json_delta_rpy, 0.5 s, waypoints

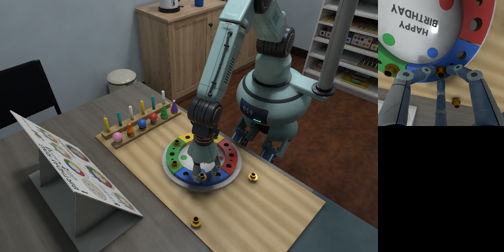R 491 117 59, 0 0 -100, 22 97 0, 26, tips 0 -21 146, 18 10 146, -18 10 146. Base. Camera 934 518 744, -54 -56 -63, -72 69 0

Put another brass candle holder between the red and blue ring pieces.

{"arm": {"position": {"x": 41.3, "y": 31.5, "z": 25.0}, "grip": 0.19, "thumb": {"thumb_x": 0.0, "thumb_y": -1.0, "thumb_z": 1.0}, "index": {"index_x": 0.1, "index_y": 0.3, "index_z": 0.0}, "middle": {"middle_x": -0.9, "middle_y": 0.0, "middle_z": 1.0}}}
